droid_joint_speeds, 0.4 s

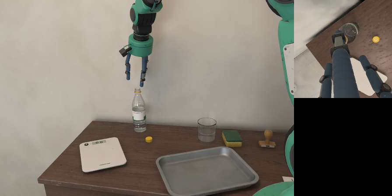R joints 53 20 25 78 -1 37 31, 555 -693 270, 20 -27 -94, -98 -15 -16, 70. Torso joints 143. Camera 237 416 614, 23 -91 -36, -97 -23 -5

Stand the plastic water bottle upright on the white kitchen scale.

[0.00, 0.03, 0.00, -0.02, 0.01, -0.01, -0.01, 0.45, 0.000]
